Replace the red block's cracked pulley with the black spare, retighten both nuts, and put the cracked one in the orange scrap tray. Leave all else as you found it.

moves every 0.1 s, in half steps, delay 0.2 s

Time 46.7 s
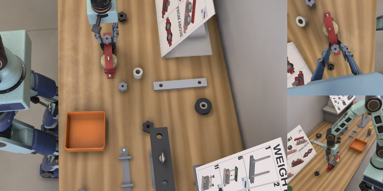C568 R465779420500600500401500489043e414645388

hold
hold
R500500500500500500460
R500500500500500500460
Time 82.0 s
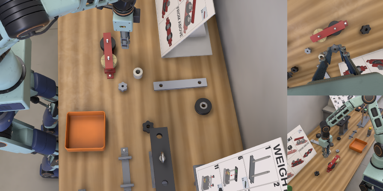C568 R483776414498600500511500599029e437658357

R500534500501516498500
R498518499
R498508499
R499504502500500500500
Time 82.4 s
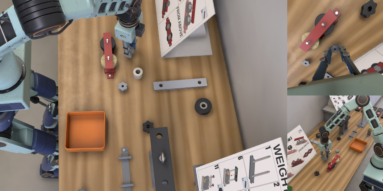C568 R486789413500600500539500592029e443662361

R499500502
hold
R500500500500500500514
R500500500
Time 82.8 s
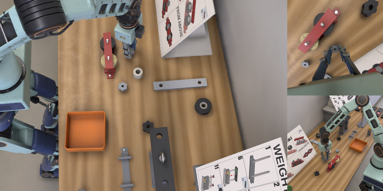C568 R486790413500600501539499592029e443662361

hold
hold
hold
hold
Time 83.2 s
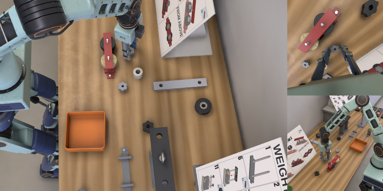C568 R486790413500600501539499592043e443662361

R500482500500504500500
R498462499500512500500
R494444499500538500500
R485438498499566502500
R460448496499582502500
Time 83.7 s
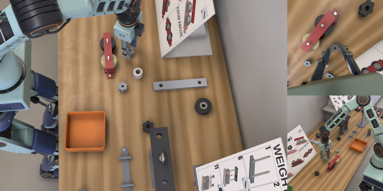C568 R486786413500600501543499590043e441660361

R436468493500586500500
R430486492500584500500
R433498494502572501500
R452510494501552503500
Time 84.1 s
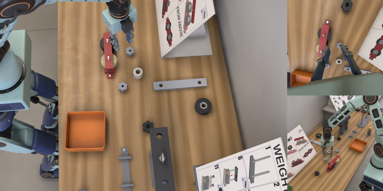C568 R478775412501600500586500551043e426649366

R472514496501530503500
R487512499499514502500
hold
hold
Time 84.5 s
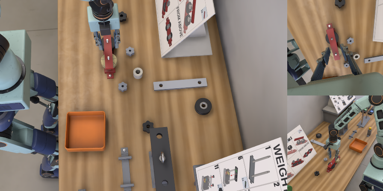C568 R467776411500600500599500513043e417645371

hold
hold
R499518502
R497534501503500499500
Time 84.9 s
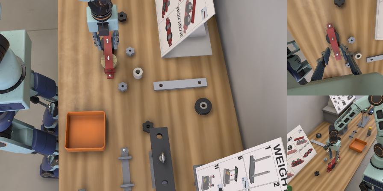C568 R466777410500600500599500511043e417645371

R500534500
R500522500
hold
hold
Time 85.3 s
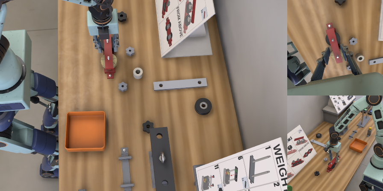C568 R466782410500600501599500511043e421647371

hold
hold
R500502500500500500460
R500500500500500500460
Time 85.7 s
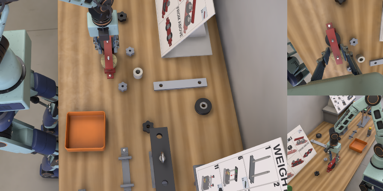C568 R466783411500600501599500511043e422647371

R500500500500500500460
hold
hold
hold
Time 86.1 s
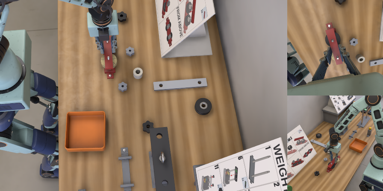C568 R466783411500600501599500511028e422647371

hold
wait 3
R500486500
R500472500497500501500
R500464500
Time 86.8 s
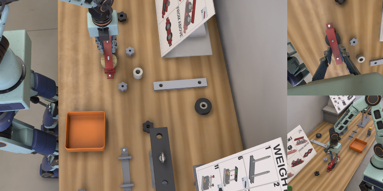C568 R466783411500600501599500511028e422647371

R496464502
R483468513
R465474530
R445486546
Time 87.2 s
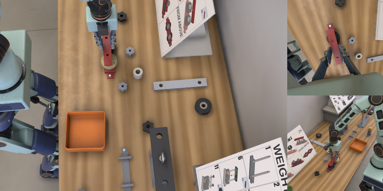C568 R465776411500600500599500511028e417645371

R433498555
R429514557
R438530551
R463552533
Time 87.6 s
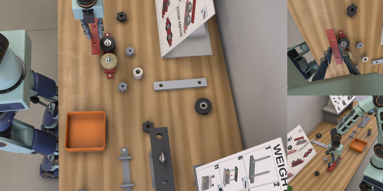C568 R453774421500600499599500511028e409642376

R487568513
R498562503503500502500
R497544501503500499500
R498524499
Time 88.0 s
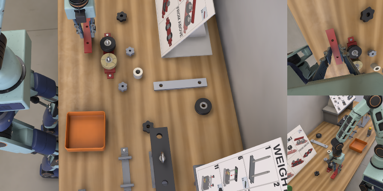C568 R446784427500600499599500511028e418646380

R500512500
hold
R500500500
R500500500
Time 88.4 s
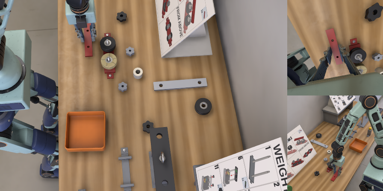C568 R445791427500600500599500511028e424648383

hold
R500500500500500500515
hold
hold
hold
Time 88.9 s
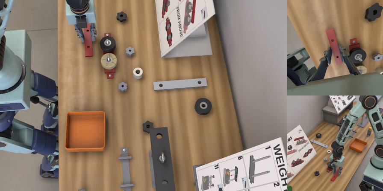C568 R446791427500600500599500511029e424648383

hold
hold
R500480500500500500529
R501458498
R506436490
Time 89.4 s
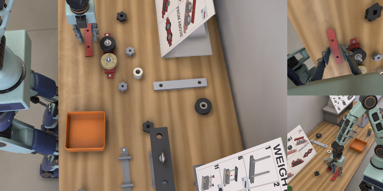C568 R446791427500600500599500511043e424648383

R515430479
R536448457499500502500
R555472435
R565490422
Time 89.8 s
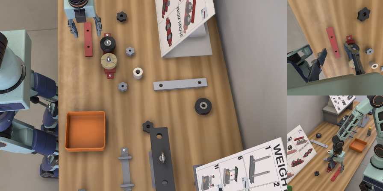C568 R447779425501600500599499511072e412643378

R564500424
R557514432498500499500e534512467
R550530439
R530546462
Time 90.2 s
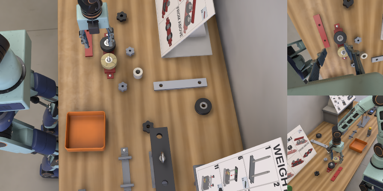C568 R460776410499600501599501511072e411643372

R512554489
R502544501
R499528502
R497512501
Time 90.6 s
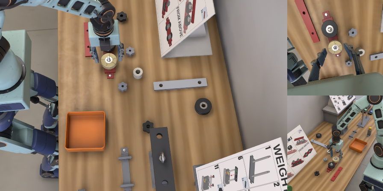C568 R467785401499600500599501511072e422647367

hold
R500500500
hold
R500500500500500500460
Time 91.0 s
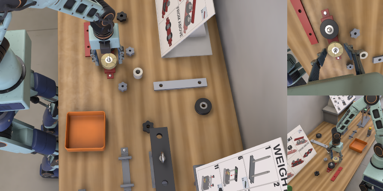C568 R467788401500600500599500511072e425649367

R500500500500500500460
R500500500500500500460
R500500500500500500460
R500500500500500500490
R500500500500500500490
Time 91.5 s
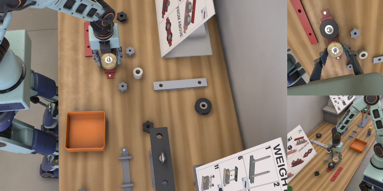C568 R467788401500600500599500511058e425649367

R500500500500500500490
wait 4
R500480500
R500458500
R498446499
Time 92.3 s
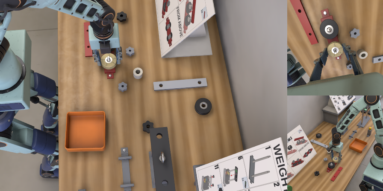C568 R467788401500600500599500511057e425649367

R499444494500502500500
R493454470500514500500
R487466442499526502500
R479484416501534503500
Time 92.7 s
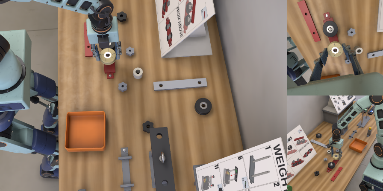C568 R467778401501600500599499510057e415644368

R475496400500538500500
R474500394500536500500
R474498394499536502500
R475498393497538501500
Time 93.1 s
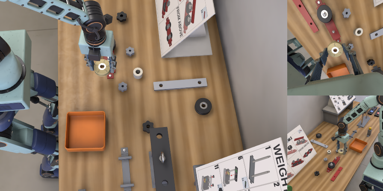C568 R463773384500600501599500486057e402641369

R472500393497540501500
R473500396497538501500
R474500394497538501500
R476506398497536501500
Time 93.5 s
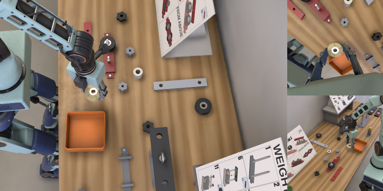C568 R457773361501600501591500458057e396640369

R479516412499532502500
R488526440499520502500
R494532468497510501500
R497522489
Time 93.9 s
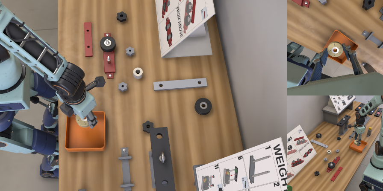C568 R452775339500600501576500435057e397640364

hold
hold
hold
hold
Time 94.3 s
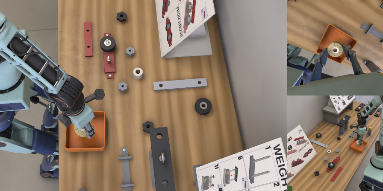C568 R451780335500600500573500432057e400642359

R506518501
R512538500e527514460
R510546499
R503540499
